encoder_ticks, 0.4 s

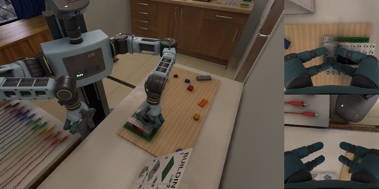R joints 125 43 -114 121 -68 79 130, 385 -133 876, 0 0 -100, -50 87 0, 32, tips 19 -24 109, 19 24 109, -19 24 109, -19 -24 109. L joints 93 46 -92 100 -87 74 -102, 517 129 828, 14 -24 -96, -91 -42 -3, 20, tips 19 17 109, 19 -19 110, -19 -9 106, -19 9 106. Torso joints 542. Base. Camera 870 -124 1451, -61 38 -69, 54 84 -2
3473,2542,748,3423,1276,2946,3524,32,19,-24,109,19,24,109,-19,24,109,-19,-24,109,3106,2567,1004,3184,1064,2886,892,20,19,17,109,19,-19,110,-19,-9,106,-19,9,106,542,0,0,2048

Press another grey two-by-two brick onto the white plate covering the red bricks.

3473,2542,748,3424,1276,2945,3524,32,19,-24,109,19,24,109,-19,24,109,-19,-24,109,3103,2569,1003,3187,1062,2883,892,22,19,19,109,19,-21,110,-19,-10,106,-19,10,106,542,0,0,2048
